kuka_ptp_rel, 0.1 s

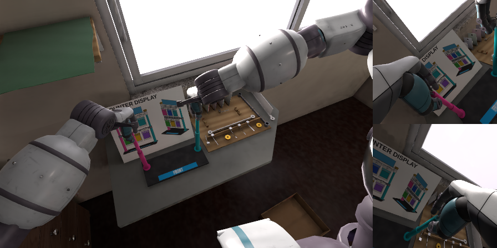R joints 140 13 -107 111 69 -77 101, 652 156 289, 0 -2 -100, 100 2 -1, 19, tips 21 39 153, 30 78 154, 6 78 154. L joints 102 89 -68 124 76 -62 30, 609 427 288, -1 -1 -100, -99 15 1, 22, tips 22 -37 153, 30 -80 154, 6 -79 154. Torso joints 430. Base. Camera 132 279 865, 63 -9 -77, -21 -98 -5

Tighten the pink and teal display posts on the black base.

R: PTP_REL {A1 -0.37, A2 2.11, A3 -0.02, A4 0.25, A5 0.24, A6 5.95, A7 -9.07}
R: GRIP(19.0)
L: PTP_REL {A1 0.89, A2 -1.52, A3 -0.61, A4 1.08, A5 -4.09, A6 -5.81, A7 10.26}
L: GRIP(20.1)
L: SET_index({index_x 0.1, index_y -1.4, index_z -0.2})
